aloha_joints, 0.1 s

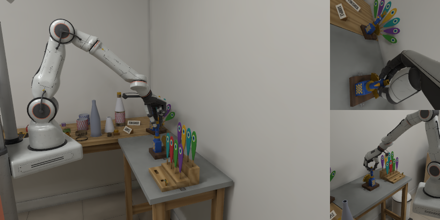R joints 23 12 118 -118 -28 87, 613 -153 195, 11 -21 -97, 90 44 1, 21, tips 21 45 176, 34 87 178, 9 86 178, -15 61 79, -31 60 72. Torso joints 542. Base. Camera -216 -1137 578, 66 72 -23, 74 -67 0
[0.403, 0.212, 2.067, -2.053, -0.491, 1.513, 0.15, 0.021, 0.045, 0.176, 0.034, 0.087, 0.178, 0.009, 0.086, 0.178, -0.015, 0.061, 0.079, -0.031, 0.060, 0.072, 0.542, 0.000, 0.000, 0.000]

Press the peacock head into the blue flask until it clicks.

[0.403, 0.223, 2.073, -2.030, -0.481, 1.481, 0.04, 0.027, 0.084, 0.160, 0.029, 0.064, 0.169, 0.008, 0.069, 0.170, -0.015, 0.062, 0.079, -0.030, 0.060, 0.072, 0.542, 0.000, 0.000, 0.000]
